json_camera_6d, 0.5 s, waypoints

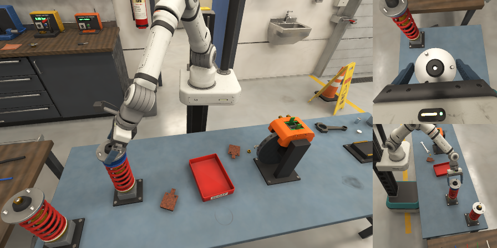R -259 81 626, -57 69 45, -22 -65 73, 99. Base. Camera 1528, 1 -74 -67
{"arm": {"position": [-0.259, 0.081, 0.626], "rotation": [-0.794, -0.314, -0.521, -0.218, -0.652, 0.726], "gripper": 0.099}, "base": [0.000, 0.000, 0.000]}

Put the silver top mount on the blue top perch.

{"arm": {"position": [-0.259, 0.090, 0.635], "rotation": [-0.793, -0.315, -0.521, -0.218, -0.653, 0.725], "gripper": 0.082}, "base": [0.001, 0.000, 0.000]}
